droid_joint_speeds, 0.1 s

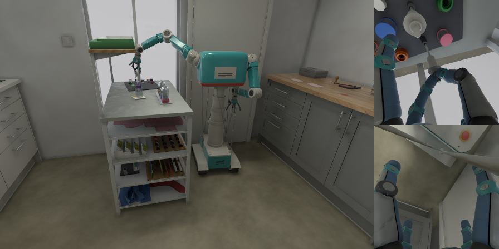R joints -34 7 -26 122 -6 -87 28, 131 -214 579, -1 0 -100, 98 -21 -1, 126, tips 0 -73 123, 72 0 123, 0 72 123, -72 0 123. L joints 125 65 120 78 65 53 23, 254 808 993, 27 27 -92, -70 71 0, 1, tips 0 8 122, 75 0 122, 0 -7 122, -84 0 118. Torso joints 390. Base. Camera -1876 575 1356, 90 -13 -42, -13 -99 2

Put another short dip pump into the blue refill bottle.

[0.00, 0.00, -0.01, 0.00, -0.01, 0.00, 0.00, 0.00, 0.000, 0.000, 0.000, 0.000, 0.000, 0.000, 0.000, 0.000, 0.000, 0.000, 0.000, 0.000, 0.18, -0.12, -0.33, 0.25, -0.04, 0.22, 0.16, 1.00, 0.000, 0.000, 0.000, 0.000, 0.000, 0.000, 0.000, 0.000, 0.000, 0.000, 0.000, 0.000, 0.000, 0.000, 0.000, 0.00]
